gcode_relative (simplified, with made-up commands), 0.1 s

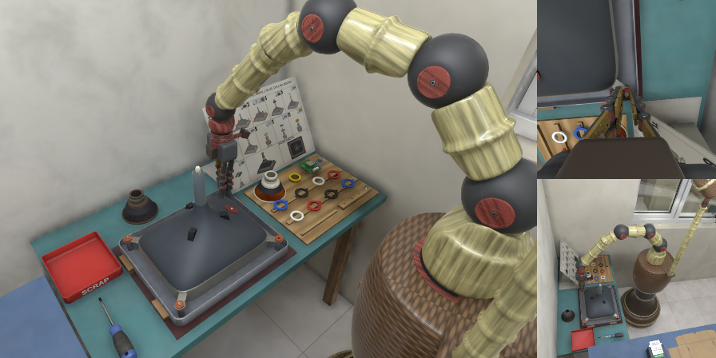R 717 -35 69, 0 1 -100, 98 -22 0, 15. Base. Camera 81 609 834, 45 -63 -63, -79 -61 5

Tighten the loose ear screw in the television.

G91 G1 X1.0 Y0.7 Z0.0 A0.0 B0.1 C12.5 S14.8
